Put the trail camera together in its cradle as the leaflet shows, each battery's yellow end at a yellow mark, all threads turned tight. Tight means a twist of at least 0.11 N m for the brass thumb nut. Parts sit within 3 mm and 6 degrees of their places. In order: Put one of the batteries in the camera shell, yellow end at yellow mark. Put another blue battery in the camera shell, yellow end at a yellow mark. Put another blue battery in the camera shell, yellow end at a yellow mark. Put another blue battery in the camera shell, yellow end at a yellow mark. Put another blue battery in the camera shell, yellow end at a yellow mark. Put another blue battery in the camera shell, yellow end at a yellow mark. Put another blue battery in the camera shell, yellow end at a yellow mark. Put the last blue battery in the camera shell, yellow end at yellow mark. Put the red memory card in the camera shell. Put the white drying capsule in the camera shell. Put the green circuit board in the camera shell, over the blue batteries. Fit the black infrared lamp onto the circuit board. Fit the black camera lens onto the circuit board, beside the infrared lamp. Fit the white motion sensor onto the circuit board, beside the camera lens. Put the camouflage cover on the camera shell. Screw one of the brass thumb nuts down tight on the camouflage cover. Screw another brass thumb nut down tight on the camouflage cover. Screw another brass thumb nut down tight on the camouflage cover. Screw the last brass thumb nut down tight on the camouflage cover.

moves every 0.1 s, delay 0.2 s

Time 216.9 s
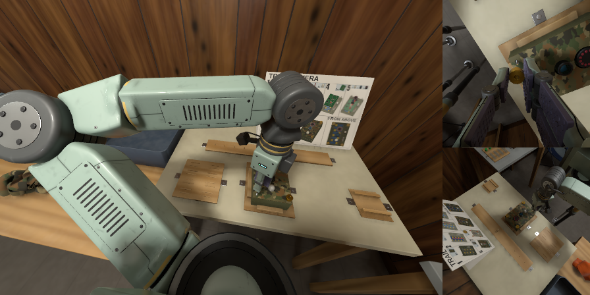C546 R528590305500600500559500581018e439536294

hold
hold
R500504500
R501509500
R501516500
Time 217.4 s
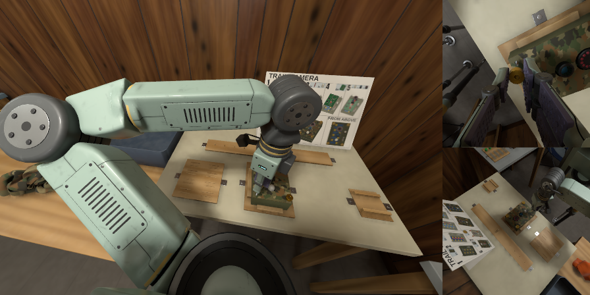C546 R528591306499600500558500581018e439537295

R500519500e498514509
R499518500e497521513
R500513500e498519512
R501508500
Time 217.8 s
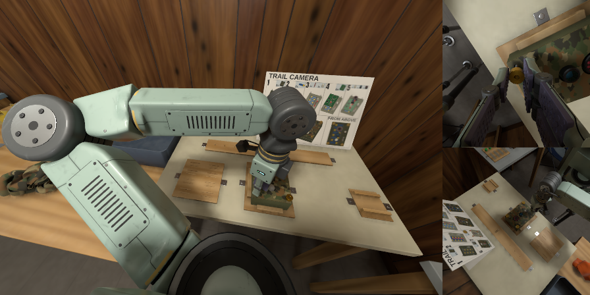C546 R529597306499600500558501581018e439540297

R501506499500504500500
R500503500500525500500
R499500500500547500500e501522513
R499500500500559500500
